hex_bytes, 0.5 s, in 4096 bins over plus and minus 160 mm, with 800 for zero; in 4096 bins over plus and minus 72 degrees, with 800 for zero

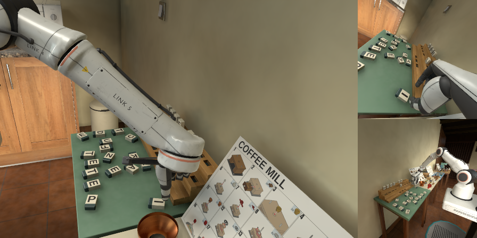R 4 548 615, -1 100 10, 0 -10 100, 20, tips 21 38 176, 21 96 178, 9 62 105, -14 57 93, -30 56 85. Base. Camera 620, 4 46 89, 100 -8 0

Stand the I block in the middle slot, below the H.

80A7C085883F910833DAF8008008008117FC802800800800800800800800800800800800800
